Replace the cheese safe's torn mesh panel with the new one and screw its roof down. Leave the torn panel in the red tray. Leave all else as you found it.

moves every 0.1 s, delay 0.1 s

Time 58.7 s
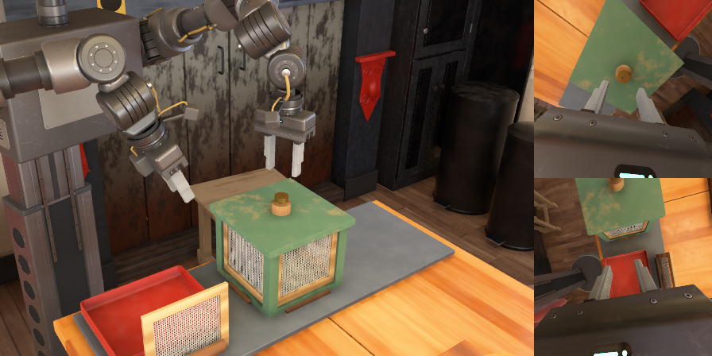C527 R466630490534591525559500419040e384570454 L513633518500600500415500552049e494558577

L500524501e506505504
L500528501e506508503
L500527501
L500523501
L500518500499500500500
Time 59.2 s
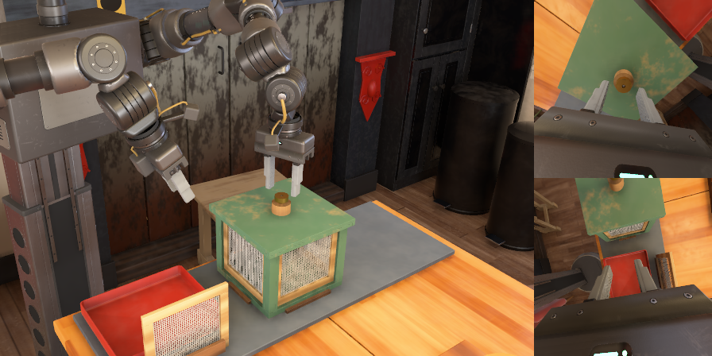C527 R466630490534591525559500419040e384571454 L513645518500600501415500552049e497562577

L500512500
L500508500
L499503500
L499501500
hold
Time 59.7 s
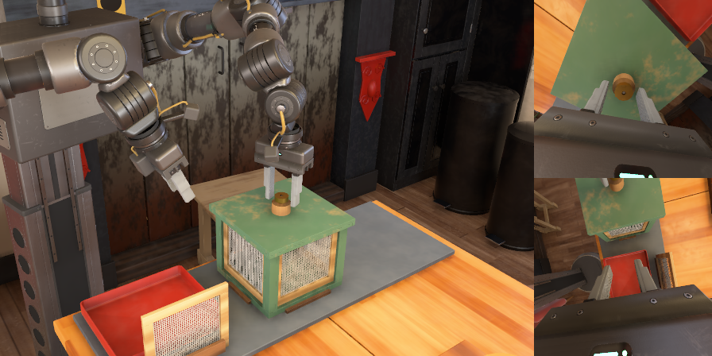C527 R466630490534591525559500419040e384570455 L513649518500600500415500552049e498565578

L500500500500500500460
L500500501500500500460
L500500501500500500460
L500499500500500500460
hold
